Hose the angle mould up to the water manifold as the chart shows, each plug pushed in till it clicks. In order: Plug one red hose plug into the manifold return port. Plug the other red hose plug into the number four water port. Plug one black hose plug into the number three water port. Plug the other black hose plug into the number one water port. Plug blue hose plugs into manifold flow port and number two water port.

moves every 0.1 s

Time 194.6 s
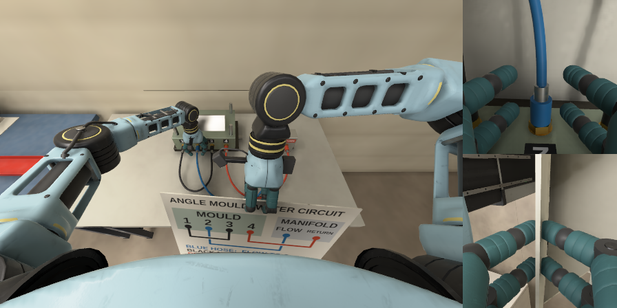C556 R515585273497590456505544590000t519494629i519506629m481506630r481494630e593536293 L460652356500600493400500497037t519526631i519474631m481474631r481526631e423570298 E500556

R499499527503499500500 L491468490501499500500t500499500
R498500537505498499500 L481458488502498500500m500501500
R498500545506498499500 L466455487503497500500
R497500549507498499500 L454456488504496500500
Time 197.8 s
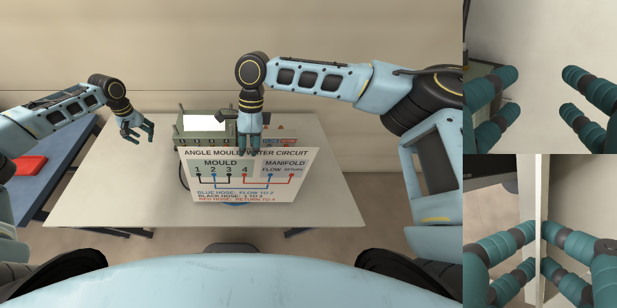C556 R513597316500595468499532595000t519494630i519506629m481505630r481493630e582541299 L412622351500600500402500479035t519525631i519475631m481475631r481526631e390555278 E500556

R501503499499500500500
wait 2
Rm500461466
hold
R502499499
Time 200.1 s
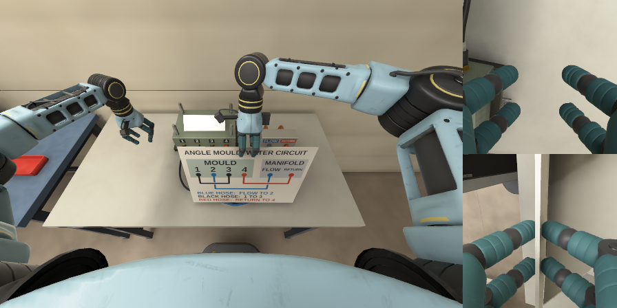C556 R513598316500595468499532595003t519491629i519509628m481509630r481490629e582542300 L412622351500600500402500479035t519525631i519475631m481475631r481526631e390555279 E500556

Rt500483501i500518502m500519501r500484501
Rt500486501i500514502m500515501
Rr500490501
Ri500504501
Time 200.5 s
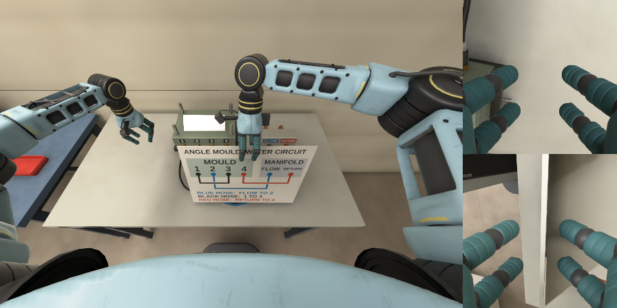C556 R513598316500595468499532595033t519475631i519524630m481525631r481476631e582542300 L412622352500600500402500479035t519525631i519475631m481475631r481526631e389555279 E500556

Rm500501500
Rr500500501
Rm500499500r500501500
R501499499r500501500
R501498499
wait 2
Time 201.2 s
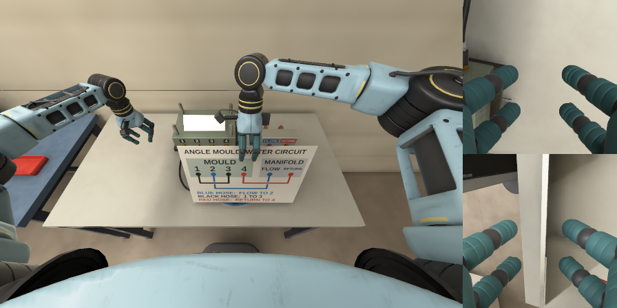C556 R513598316500595468499532595035t519474631i519526631m481525631r481475631e582542300 L412622352500600500402500479035t519525631i519475631m481475631r481526631e390555279 E500556

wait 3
R502499498
hold
hold
R502500499
hold
hold
R501493501
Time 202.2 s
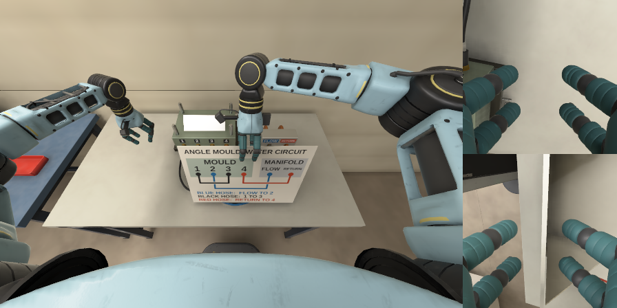C556 R514598316500595468499532595035t519474631i519526631m481525631r481475631e582542299 L412622352500600500402500479035t519525631i519475631m481475631r481526631e390555279 E500556

R501484504
R501473508
R503464510
R509461512
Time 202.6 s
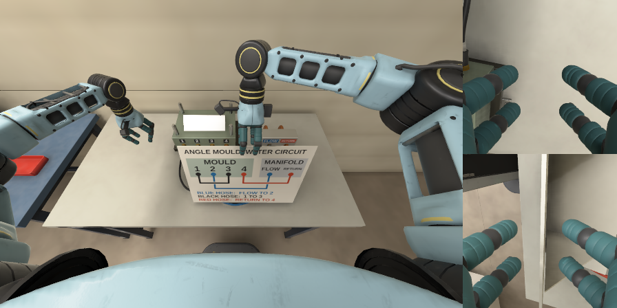C556 R514591319500595468499532595035t519474631i519526631m481525631r481475631e581540299 L412622351500600500402500479035t519525631i519475631m481475631r481526631e389555279 E500556

R519463513501499500500
R536471512502498500500
R551480510503497500500e530490486
R562486508504497500500
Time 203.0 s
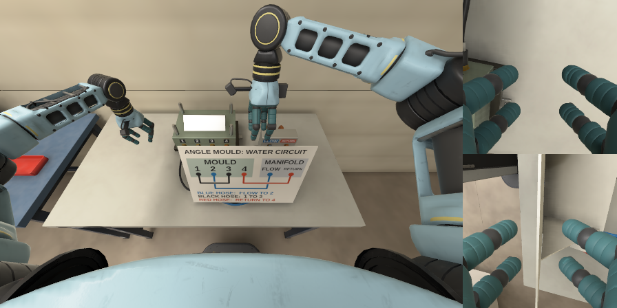C556 R523580323500595469497531595035t519474631i519526631m481525631r481475631e586536297 L412622351500600500402500479035t519525631i519475631m481475631r481526631e390555278 E500556

R566489507505497500500
R567490507505497499500
R565491508505497499500
R562492507504497499500
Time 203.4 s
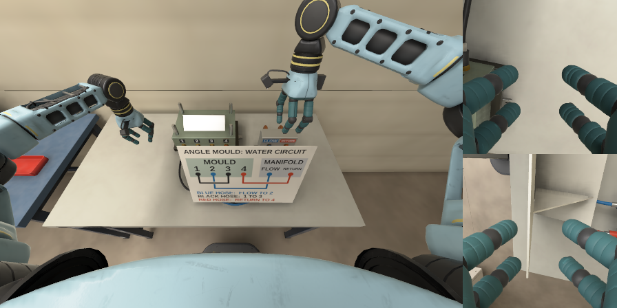C556 R541577326501597474494526596035t519474631i519526631m481525631r481475631e599535289 L411622352500600500402500479035t519525631i519475631m481475631r481526631e389555279 E500556

R556493506504497500500
R545494504
R532496503502499499500e512498488
R519498501
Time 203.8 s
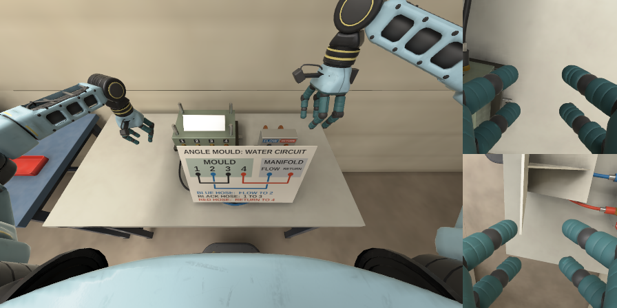C556 R559575328501598478491522597035t519474631i519526631m481525631r481475631e607536283 L411622352500600500402500479035t519525631i519475631m481475631r481526631e389555279 E500556

L500500499
hold
hold
hold
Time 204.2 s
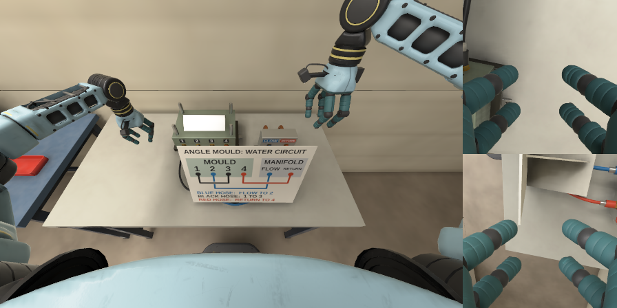C556 R562575329502598479492521597035t519474631i519526631m481525631r481475631e608536282 L412622352500600500402500479035t519525631i519475631m481475631r481526631e389555279 E500556

hold
hold
R500499499
hold
R499499499
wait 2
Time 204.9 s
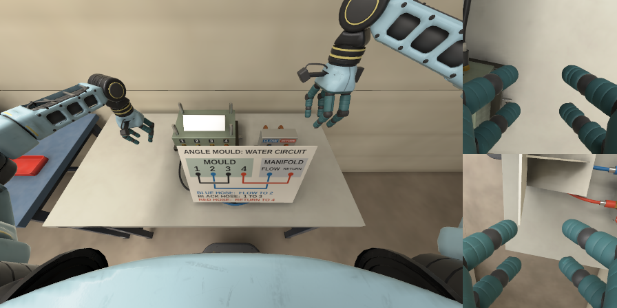C556 R561575329502598479492521597035t519474631i519526631m481525631r481475631e608535282 L412622352500600500402500479035t519525631i519475631m481475631r481526631e389555279 E500556

hold
hold
hold
hold
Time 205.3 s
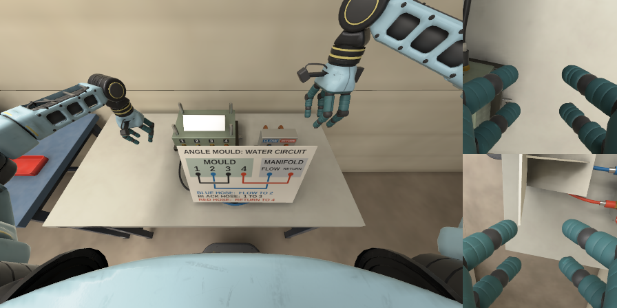C556 R561575329502598479492521597035t519474631i519526631m481525631r481475631e608535282 L412622352500600500402500479035t519525631i519475631m481475631r481526631e389555279 E500556

hold
hold
hold
hold
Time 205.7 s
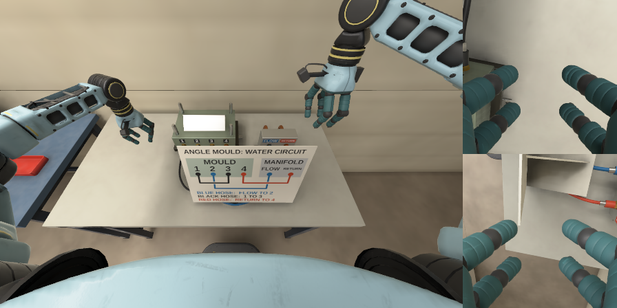C556 R561575329502598479492521597035t519474631i519526631m481525631r481475631e608535282 L412622352500600500402500479035t519525631i519475631m481475631r481526631e389555279 E500556

done
